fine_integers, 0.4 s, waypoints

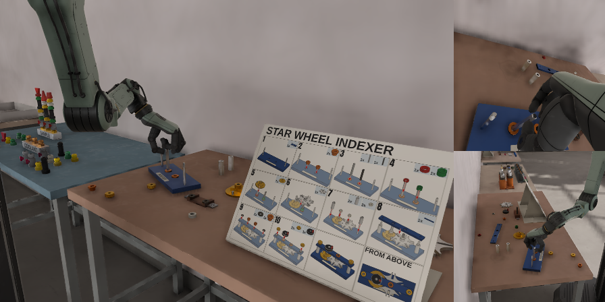R 431 363 83, 0 0 -100, 88 -47 0, 9, tips 22 36 129, 24 76 131, 8 53 88, -13 48 79. Base. Camera 7 -821 442, 47 84 -27, 87 -49 -1
43068,36302,8254,-26946,-16145,-1,941,2220,3617,12865,2358,7643,13081,790,5292,8792,-1339,4825,7886,0,0,0

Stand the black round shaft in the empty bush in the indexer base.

43070,36258,9430,-26948,-16145,-1,1217,2217,3417,12865,2358,7843,13081,790,5294,8914,-1339,4822,7977,2,0,3
